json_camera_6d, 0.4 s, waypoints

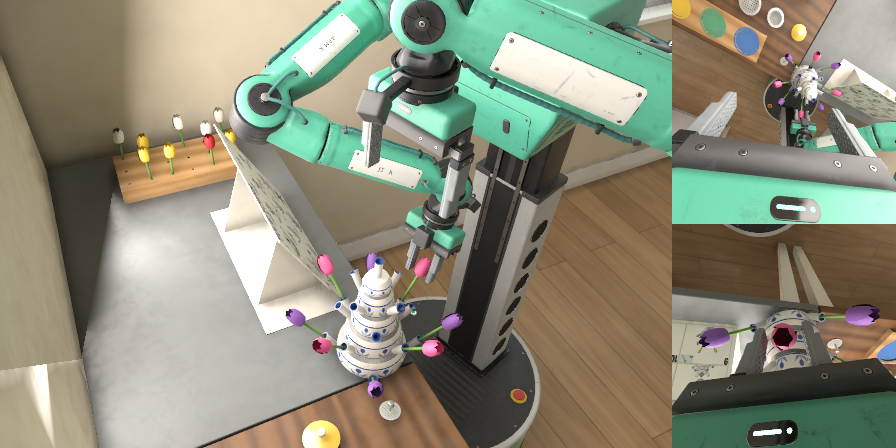R 173 94 1230, -19 82 54, 70 50 -51, 42. L 85 -52 701, -3 72 69, -68 -52 52, 110. Base. Camera 1862, 2 -73 -69
{"right": {"position": [0.173, 0.094, 1.230], "rotation": [0.687, -0.281, 0.670, 0.701, 0.496, -0.512], "gripper": 0.042}, "left": {"position": [0.085, -0.052, 0.701], "rotation": [-0.735, 0.452, -0.506, -0.678, -0.520, 0.519], "gripper": 0.110}, "base": [0.000, 0.000, 0.000]}

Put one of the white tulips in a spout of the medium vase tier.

{"right": {"position": [0.174, 0.058, 1.210], "rotation": [0.691, -0.282, 0.665, 0.699, 0.493, -0.517], "gripper": 0.042}, "left": {"position": [0.084, -0.052, 0.701], "rotation": [-0.734, 0.457, -0.502, -0.679, -0.514, 0.525], "gripper": 0.110}, "base": [0.000, 0.000, 0.000]}
